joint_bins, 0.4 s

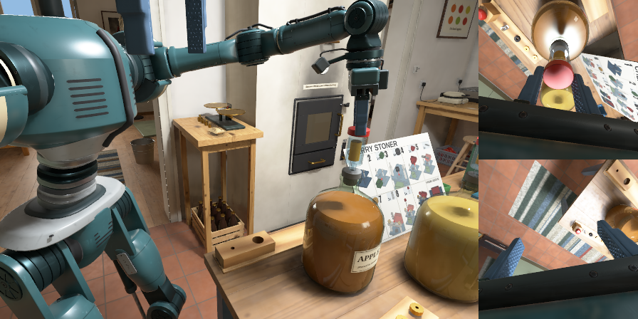R joints 122 46 -80 103 -58 115 -114, 366 -199 550, 0 0 -100, 0 100 0, 110. L joints 100 19 -88 55 91 -95 33, 614 147 392, 10 0 -99, 6 100 0, 43. Torso joints 461. Base. Camera 501 -472 543, -22 90 -37, 97 24 1

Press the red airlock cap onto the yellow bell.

128 128 128 128 128 128 128 255 125 129 128 130 126 131 129 78 128 128 128 128
